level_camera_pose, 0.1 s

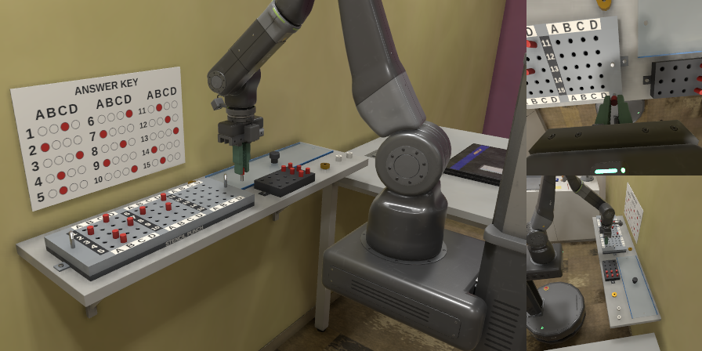R -49 398 1084, 1 100 0, 66 -1 75, 11. Base. Camera 498, 0 36 93, 100 -1 0
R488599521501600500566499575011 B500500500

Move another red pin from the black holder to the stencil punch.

R478599512500600500566500575007
